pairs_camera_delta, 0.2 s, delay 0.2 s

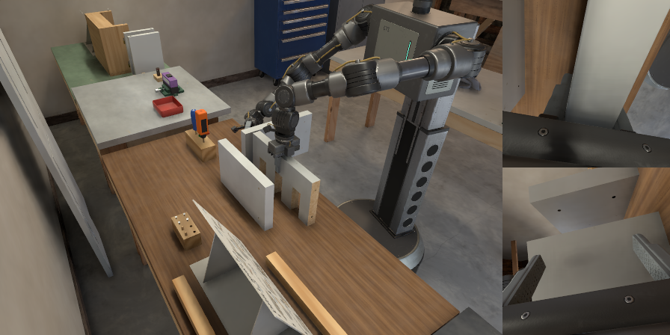R -18 -110 1560, -15 59 -79, 1 80 59, 110. L 119 -1 1353, 1 81 59, 86 -31 41, 34. Base. Camera 937, -1 -81 -59

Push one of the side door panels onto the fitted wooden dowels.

R: position x=+7 y=+15 z=-6 rotation rx=-0.5 ry=+0.6 rz=+0.0 | L: position x=+0 y=-1 z=+0 rotation rx=+0.1 ry=-0.2 rz=-0.2 grip=-34 | base forward=+0 left=+0 turn_left=+0.0
